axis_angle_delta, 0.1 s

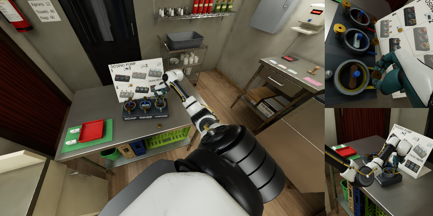R 521 -424 105, 0 -1 -100, 87 50 -1, 17, tips 14 31 123, 24 63 125, 6 63 125, -10 42 56, -22 42 51. Base. Head -40 50. Camera 51 -56 682, 49 -41 -77, -64 -77 0

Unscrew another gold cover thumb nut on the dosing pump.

position: 0.0 0.0 -0.1; rotation: 0.02 0.02 1.00 23.3; gripper: 0.2; thumb: 0.3 2.3 -0.9; index: -0.2 -1.3 -0.4; middle: 0.0 -1.1 -0.4; ring: 0.0 0.0 0.0; little: 0.0 0.0 0.0
base: 0.0 0.0 0.0
